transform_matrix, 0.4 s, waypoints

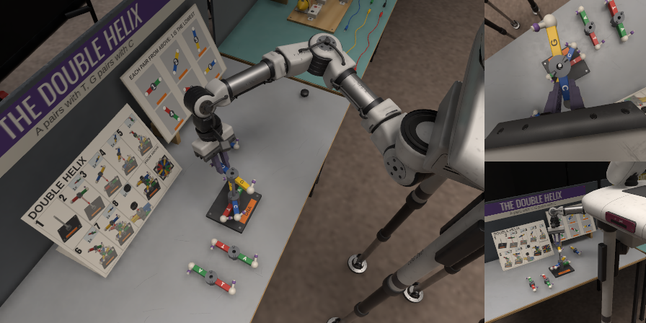R 689 143 956, -29 10 -95, 30 95 1, 15. Base. Camera 386 610 1803, 26 -50 -83, -89 -45 0
matrix: -0.909 0.302 -0.289 0.689 0.284 0.953 0.102 0.143 0.306 0.011 -0.952 0.956; gripper: 0.015
base: 0.000 0.000 0.000

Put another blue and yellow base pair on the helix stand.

matrix: -0.921 0.301 -0.246 0.688 0.288 0.954 0.088 0.143 0.261 0.010 -0.965 0.918; gripper: 0.000
